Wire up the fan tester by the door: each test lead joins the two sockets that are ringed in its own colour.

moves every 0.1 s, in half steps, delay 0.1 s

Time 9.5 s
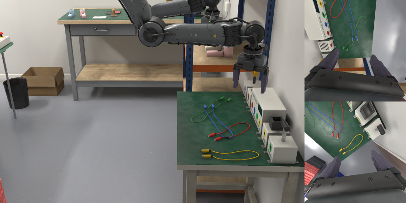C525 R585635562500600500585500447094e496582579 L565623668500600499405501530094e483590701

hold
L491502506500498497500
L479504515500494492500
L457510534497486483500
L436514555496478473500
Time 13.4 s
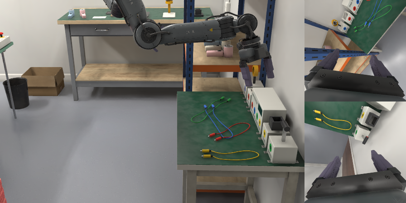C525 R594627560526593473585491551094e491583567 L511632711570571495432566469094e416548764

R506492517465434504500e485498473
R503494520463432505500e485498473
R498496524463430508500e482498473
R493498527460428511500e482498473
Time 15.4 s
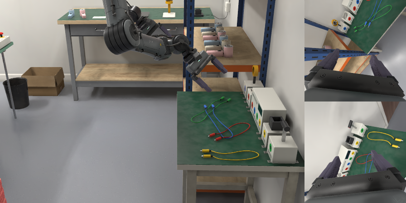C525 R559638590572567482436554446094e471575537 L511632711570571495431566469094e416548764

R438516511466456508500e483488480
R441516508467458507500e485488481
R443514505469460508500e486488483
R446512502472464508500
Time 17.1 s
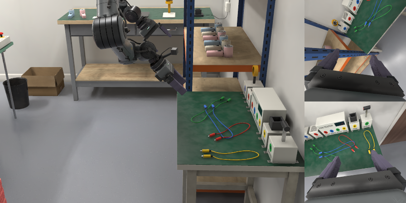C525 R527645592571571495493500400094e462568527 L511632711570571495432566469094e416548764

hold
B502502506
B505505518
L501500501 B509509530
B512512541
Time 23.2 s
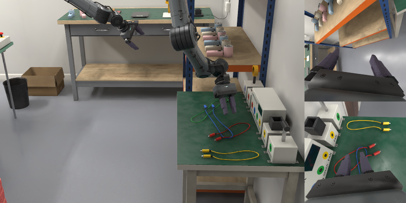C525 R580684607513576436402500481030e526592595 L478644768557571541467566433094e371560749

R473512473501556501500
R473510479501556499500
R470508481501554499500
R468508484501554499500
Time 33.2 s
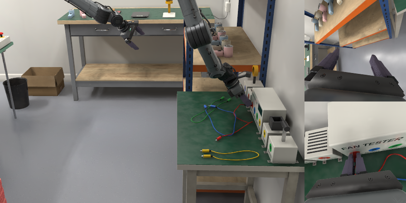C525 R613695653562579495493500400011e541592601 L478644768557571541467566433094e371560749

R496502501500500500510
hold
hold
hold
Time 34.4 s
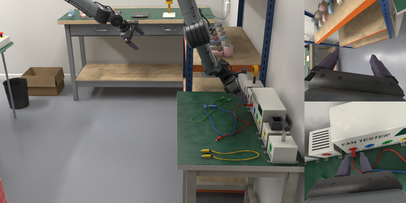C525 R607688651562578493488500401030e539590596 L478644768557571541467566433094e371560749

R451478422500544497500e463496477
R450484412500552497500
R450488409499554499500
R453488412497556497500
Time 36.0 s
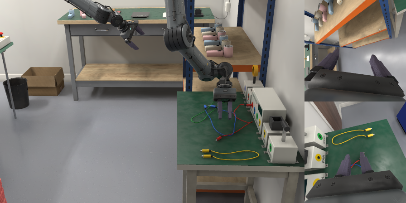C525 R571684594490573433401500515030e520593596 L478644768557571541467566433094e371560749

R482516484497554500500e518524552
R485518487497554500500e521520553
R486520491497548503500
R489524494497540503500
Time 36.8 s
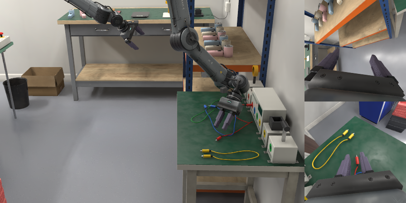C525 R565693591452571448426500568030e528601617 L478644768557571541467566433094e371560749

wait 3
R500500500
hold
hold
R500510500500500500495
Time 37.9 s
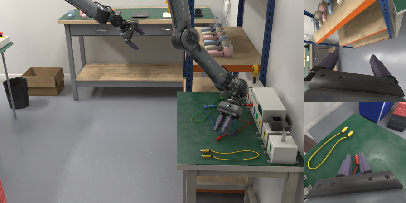C525 R565698591452571448426500567025e530601622 L478644768557571541467566433094e371560749

R500532500
R500522500
R501512501
hold
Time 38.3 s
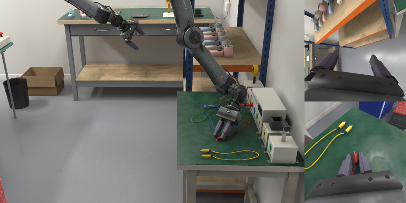C525 R565704591452571448426500567025e535601627 L478644768557571541467566433094e371560749

R501504501500500500475
hold
R500504500501500499500
hold
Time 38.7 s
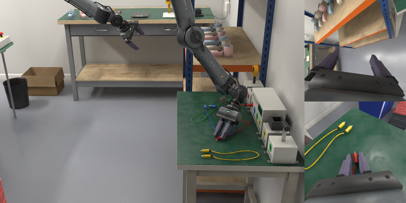C525 R565704591452570448426500568016e536601627 L478644768557571541467566433094e371560749

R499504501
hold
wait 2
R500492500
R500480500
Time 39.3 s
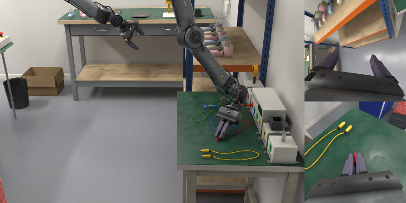C525 R565704591452571448426500568011e536601627 L478644768557571541467566433094e371560749

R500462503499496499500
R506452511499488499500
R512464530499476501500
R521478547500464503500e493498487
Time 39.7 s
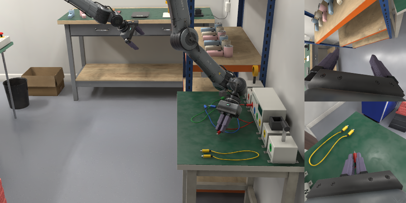C525 R566696593457571445422501563012e529602621 L477644768557571541467566433094e371560749

R526490561501452501500
R529496567500446500500
R532500567499446501500
R535500570500446500500
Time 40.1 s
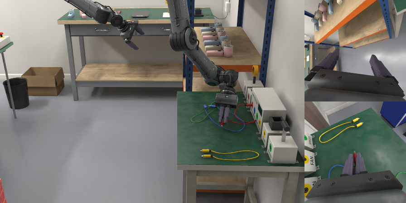C525 R572694606479571432405500530011e528601619 L477644768557571541467566433094e371560749

R533498571501444499500
R530500571500444500500
R532500572500446500500
R535500575500446500500e514500511
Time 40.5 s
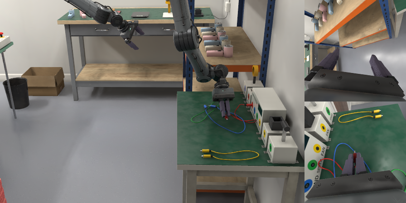C525 R579694622509570430401500488011e531601619 L477644768557571541467566433094e371560749

R533500574500446500500e511500511
R533500577500444500500e511500506
R533498577500444500500e511498503
R530498577500446500500
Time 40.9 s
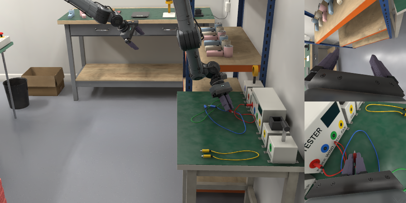C525 R587694639537570439415500448011e534601621 L478644768557571541467566433094e371560749

R530500579500446500500
R530500579501444501500
R529498581503444500500
R528498579501444499500
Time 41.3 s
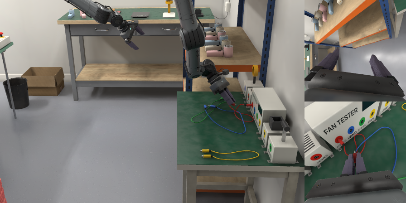C525 R594693656558571460443499418011e537600621 L478644768557571541467566433094e371560749

R526500581500446500500
R528500577501448501500
R532502564501456501500
R536506546500466500500
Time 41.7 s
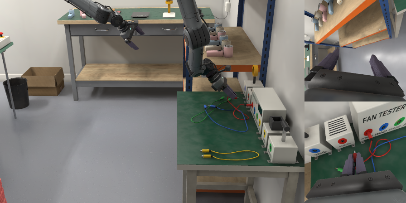C525 R600693673569570486480500402011e542598620 L478644768557571541467566433094e371560749

R539506526500480500500
R540504509
R530502499
R518500499
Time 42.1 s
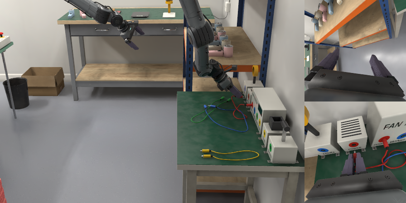C525 R608694678571570494493499400011e546597621 L478644768557571541467566433094e371560749

hold
R504500499
hold
hold
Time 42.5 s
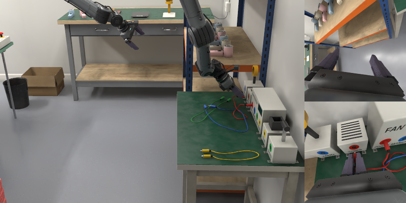C525 R610694678571571494492500400011e547597621 L478644768557571541467566433094e371560749

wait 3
R506500500
R513500499
R514498500
R511498500
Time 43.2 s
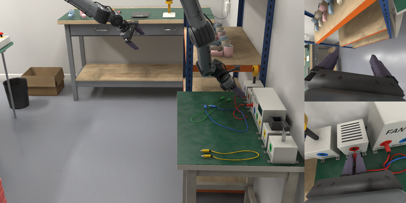C525 R612694678571570494492500400011e547597622 L478644768557571541467566433094e371560749

R513500499501498499500
R517498497
R521496496500500497500
R527494496
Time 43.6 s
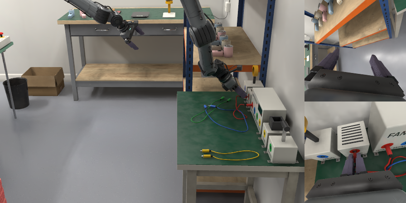C525 R614694678571571495493500400011e548596621 L477644768557571541467566433094e371560749

R530492496500502494500
R534490495
R541490493500502492500
R547488493
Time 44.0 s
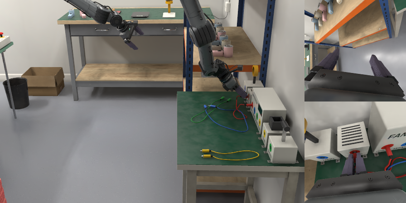C525 R614694678571571495493500400011e548596622 L476644768557571541467566433094e371560749

hold
hold
R527492496501502493500
R516494499501502496500
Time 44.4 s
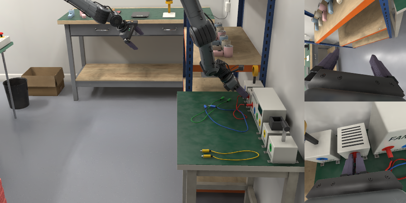C525 R616694678571570495493500400011e549596622 L476644768557571541467566433094e371560749

R504498499500502497500
R494502500500502500500
R493502501
hold
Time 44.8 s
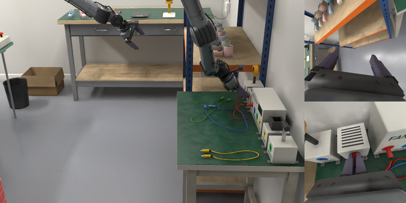C525 R616694678571570495493500400011e548596622 L478644768557571541467566433094e371560749

hold
R493502501500500500510
hold
R493502501500500503500
hold
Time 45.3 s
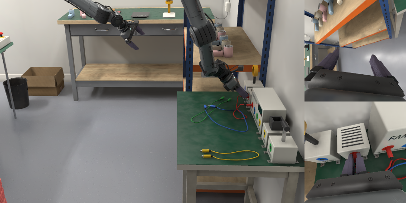C525 R615695678571570495493500400018e548596623 L478644768557571541467566433094e371560749

R497494500500500500509
R492486500
R482476501500496500500
R475464503500492500500
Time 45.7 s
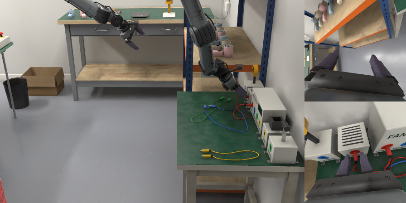C525 R614693678571570495493500400030e548596621 L478644768557571541467566433094e371560749

R470464501500480500500
R473472501500466500500
R476480501500456500500
R477484503500448500500
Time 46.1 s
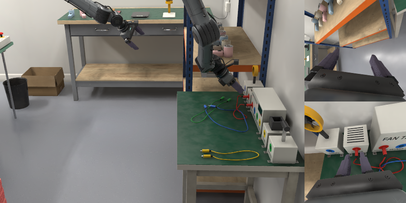C525 R608686678571571506508500400030e550592610 L477644768557571541467566433094e371560749

R479486504500444500500
R477488503500444500500
R477490503500444500500
R476490501501444501500
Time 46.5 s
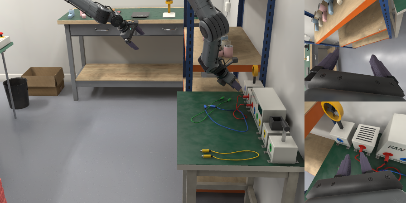C525 R603683679563571533547499412030e556583598 L478644768558571541467566433094e371560749

R475492500501444501500
R475494500500446500500
R475496500500446500500
R473498498501444501500
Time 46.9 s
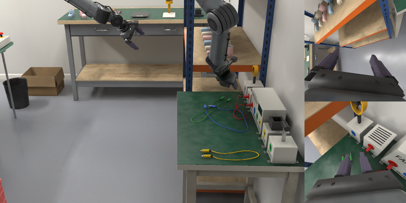C525 R597681679544571556579499439030e562574591 L478644768557571541467566433094e371560749

R473498496500444500500
R472500497500444500500
R470504495500444500500
R472506494499444501500
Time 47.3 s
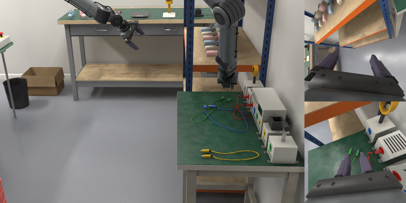C525 R591681678517571569597499477030e568568591 L478644768557571541467566433094e371560749

R473506493499446501500
R473508493501446501500
R470512490500444500500
R470512490500444500500
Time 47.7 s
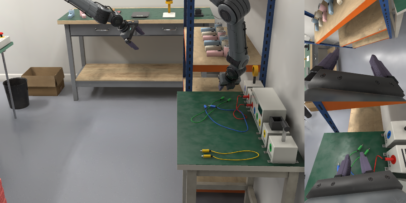C525 R584682677487571570598500519030e573566595 L478644768557571541467566433094e371560749

R472514491499444501500
R470516490499444501500
R472516488500446500500e537498578
R473518487500446500500e537492589
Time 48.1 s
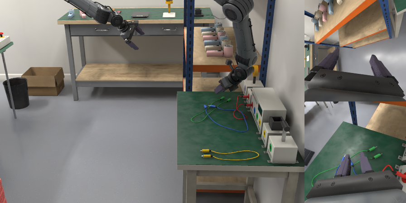C525 R578685674459571558581500558030e579567607 L478644768557571541467566433094e371560749

R479520487499450499500e529498589
R482524487497458500500e512510581
R487526490499470501500e498516561
R493522496500484500500
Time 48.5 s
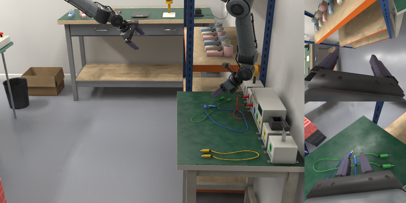C525 R573690671441571539554500584030e585567626 L478644768557571541467566433094e371560749

R496514499
R499506499
hold
hold
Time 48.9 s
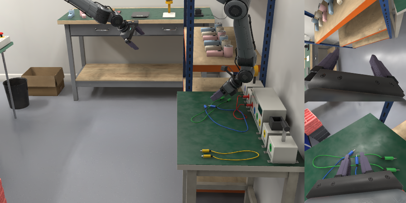C525 R572693671438571534548500588030e584569631 L478644768557571541467566433094e371560749

hold
hold
R499510499500502500495
R499522499500504500500
R497532500500506500500
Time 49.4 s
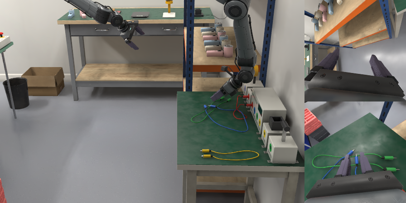C525 R572694671439571535549500587030e584570631 L478644768557571541467566433094e371560749

R500540500500508500500
R500540497500506500500
R499532499
R501520501
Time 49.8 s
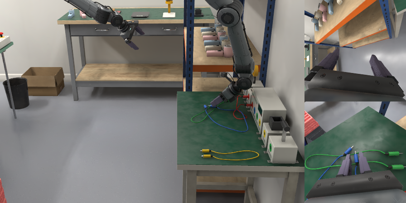C525 R572702670440571537553500585025e576579634 L478644768557571541467566433094e371560749

R501512501
hold
R500504500499500499475
hold
